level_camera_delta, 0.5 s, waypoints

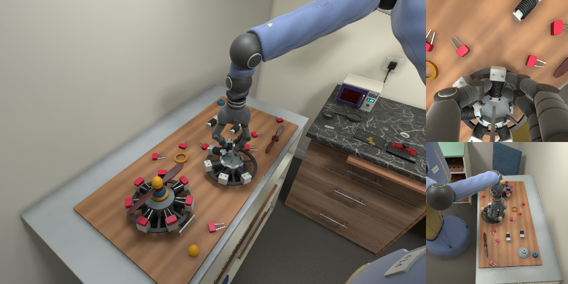R 86 588 654, -1 100 6, 100 1 9, 19, tips 0 -21 175, 15 22 177, -15 19 177. Base. Camera 672, 3 66 75, 100 -4 0

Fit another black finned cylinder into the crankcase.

R500517500502500500486t500527487i500478492m500477491 B500500500
